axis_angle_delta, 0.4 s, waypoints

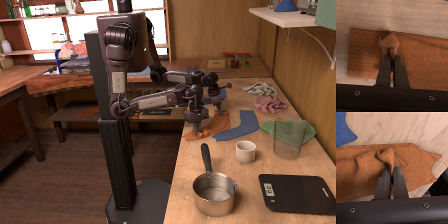R 385 -168 896, 0 0 -100, -85 -53 0, 4. L 513 41 900, 26 0 -97, 0 -100 0, 4. Base. Camera 414 -1257 1514, -14 90 -42, 99 12 -7

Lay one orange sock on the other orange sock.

right position: -0.2 -0.2 -0.1; rotation: 0.21 0.98 -0.03 0.4; gripper: 1.9
left position: 0.0 0.3 -0.2; gripper: 1.9
base: 0.0 0.0 0.0
